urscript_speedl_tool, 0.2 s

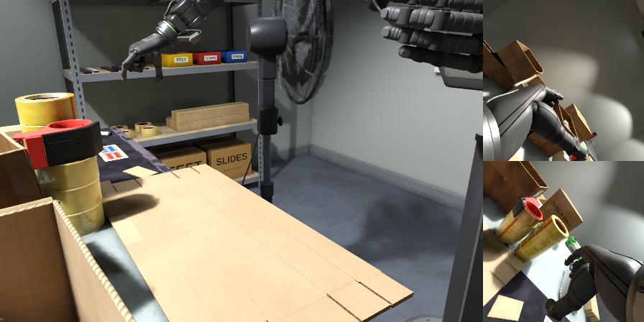R -249 105 921, -27 96 4, -81 -21 -55, 45, tips 13 0 101, 12 79 102, 5 36 63, -8 34 56, -18 33 50. L 154 -22 369, -86 -17 49, 50 -4 86, 81, tips 13 10 103, 18 -89 104, 3 -90 105, -11 -90 102, -24 -88 86. Camera 1114, -1 33 95, 100 2 0

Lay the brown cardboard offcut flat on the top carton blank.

speedl(in_tool([0.000, -0.001, 0.009, 0.00, 0.00, 0.00]), a=5) # right
rq_move(113) # right
set_thumb([0.000, 0.000, 0.000]) # right
set_index([0.000, 0.000, 0.000]) # right
set_middle([0.000, 0.000, 0.000]) # right
set_ring([0.000, 0.000, 0.000]) # right
set_little([0.000, 0.000, 0.000]) # right
speedl(in_tool([-0.009, 0.000, -0.001, 0.00, 0.00, 0.00]), a=5) # left
rq_move(0) # left
set_thumb([0.000, 0.000, 0.000]) # left
set_index([0.000, 0.000, 0.000]) # left
set_middle([0.000, 0.000, 0.000]) # left
set_ring([0.000, 0.000, 0.000]) # left
set_little([0.000, 0.000, 0.000]) # left
